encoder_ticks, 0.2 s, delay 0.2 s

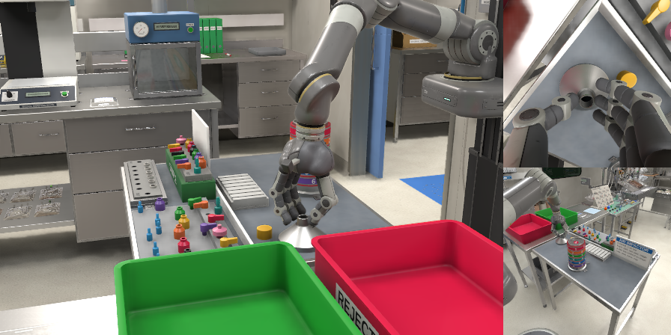R joints -15 68 39 63 -67 74 83, 652 388 69, 5 -5 -100, 69 -72 7, 25, tips 0 -26 176, 30 22 178, 0 22 178, -30 22 178. Torso joints 885. Base. Camera 962 1497 539, -17 -94 -30, -98 18 -1
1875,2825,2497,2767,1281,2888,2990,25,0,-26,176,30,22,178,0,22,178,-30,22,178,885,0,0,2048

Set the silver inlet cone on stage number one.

1881,2834,2512,2767,1261,2891,2997,6,0,-3,166,30,11,174,0,10,174,-30,10,174,884,0,0,2048
